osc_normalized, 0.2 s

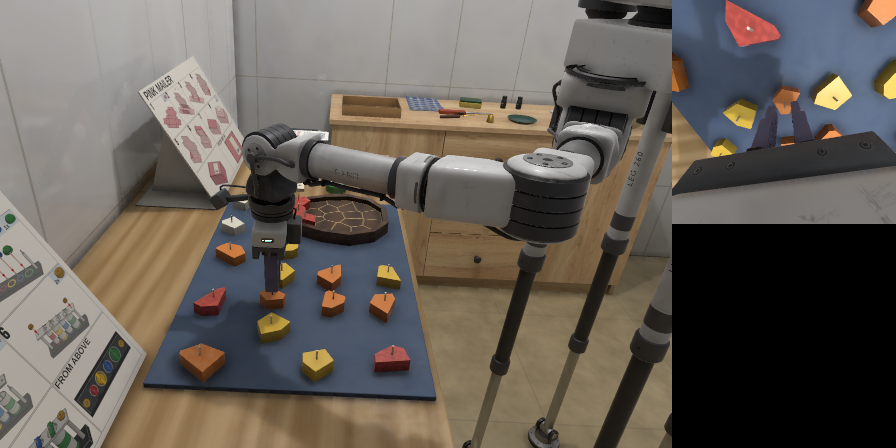R 778 -74 61, 0 -1 -100, -39 -92 1, 21. Base. Camera 967 584 531, -36 -80 -47, -92 39 5

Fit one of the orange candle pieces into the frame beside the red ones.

[0.000, 0.001, -0.056, 0.000, 0.000, 0.000, 0.63, 0.000, 0.000, 0.000]
